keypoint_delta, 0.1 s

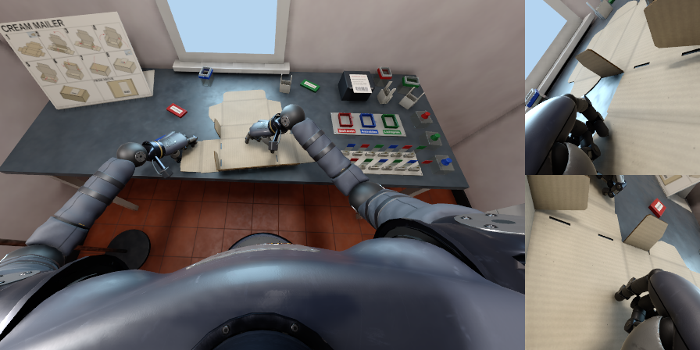R -14 611 419, -1 100 1, -91 -1 40, 68, tips 15 -11 122, 15 100 125, 6 44 75, -10 40 67, -21 39 60. L -295 623 398, 2 97 25, -63 21 -75, 27, tips 16 -17 106, 16 -76 107, 6 -43 74, -10 -40 66, -21 -39 60. Base. Camera 1385, 0 90 43, 100 0 0

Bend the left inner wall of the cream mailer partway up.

R501516499489499503517501491t504503501i501491502m500500500r500500500l501500501 L512495503497501497503499503t501499500i499500500m500500500r500500500l500500500 B500500500
